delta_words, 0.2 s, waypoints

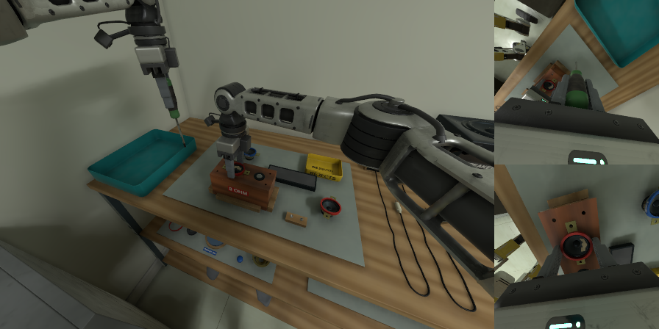R -35 337 388, 1 100 0, 36 0 93, 58. L -205 151 444, 1 100 1, -23 -1 97, 29. Base. Head 0 40. Camera 1294, 0 64 77, 100 0 0

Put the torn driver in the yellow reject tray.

R right 1 up 17 close 6 L right 0 close 29 B500500500
